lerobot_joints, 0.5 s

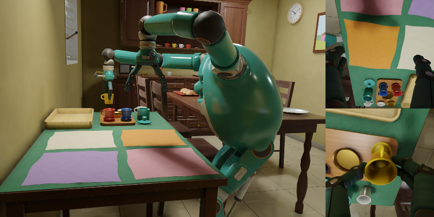R joints 106 44 -66 55 86 -95 98, 655 -186 896, 0 0 -100, 43 -90 0, 43, tips 0 -30 145, 12 29 146, -12 31 146. L joints 116 98 -73 124 -68 93 69, 393 298 1002, 0 0 -100, 96 26 0, 126, tips 0 75 145, 12 -74 147, -12 -74 147. Torso joints 406. Base. Camera 302 1339 1105, 2 -98 -17, -100 -3 4
{"right_j1.pos": 105.9, "right_j2.pos": 44.1, "right_j3.pos": -66.3, "right_j4.pos": 54.7, "right_j5.pos": 86.1, "right_j6.pos": -94.6, "right_j7.pos": 97.8, "right_grip.pos": 34, "right_thumb_x.pos": 0.0, "right_thumb_y.pos": -29.9, "right_thumb_z.pos": 145.0, "right_index_x.pos": 11.5, "right_index_y.pos": 28.5, "right_index_z.pos": 146.1, "right_middle_x.pos": -11.5, "right_middle_y.pos": 31.0, "right_middle_z.pos": 146.4, "left_j1.pos": 116.2, "left_j2.pos": 98.0, "left_j3.pos": -73.4, "left_j4.pos": 124.4, "left_j5.pos": -68.4, "left_j6.pos": 93.2, "left_j7.pos": 69.1, "left_grip.pos": 100, "left_thumb_x.pos": 0.0, "left_thumb_y.pos": 75.1, "left_thumb_z.pos": 145.4, "left_index_x.pos": 11.5, "left_index_y.pos": -74.1, "left_index_z.pos": 146.5, "left_middle_x.pos": -11.5, "left_middle_y.pos": -74.1, "left_middle_z.pos": 146.5, "t1.pos": 405.9, "forward.pos": 0.0, "left.pos": 0.0, "turn_left.pos": 0.0}

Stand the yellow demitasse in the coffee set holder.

{"right_j1.pos": 105.2, "right_j2.pos": 44.1, "right_j3.pos": -66.3, "right_j4.pos": 55.0, "right_j5.pos": 85.7, "right_j6.pos": -93.9, "right_j7.pos": 97.7, "right_grip.pos": 22, "right_thumb_x.pos": 0.0, "right_thumb_y.pos": -17.2, "right_thumb_z.pos": 141.9, "right_index_x.pos": 11.5, "right_index_y.pos": 20.1, "right_index_z.pos": 144.2, "right_middle_x.pos": -11.5, "right_middle_y.pos": 19.5, "right_middle_z.pos": 144.2, "left_j1.pos": 116.2, "left_j2.pos": 98.1, "left_j3.pos": -73.4, "left_j4.pos": 124.4, "left_j5.pos": -68.4, "left_j6.pos": 93.2, "left_j7.pos": 69.0, "left_grip.pos": 100, "left_thumb_x.pos": 0.0, "left_thumb_y.pos": 75.1, "left_thumb_z.pos": 145.4, "left_index_x.pos": 11.5, "left_index_y.pos": -74.1, "left_index_z.pos": 146.5, "left_middle_x.pos": -11.5, "left_middle_y.pos": -74.1, "left_middle_z.pos": 146.5, "t1.pos": 405.9, "forward.pos": 0.0, "left.pos": 0.1, "turn_left.pos": 0.0}
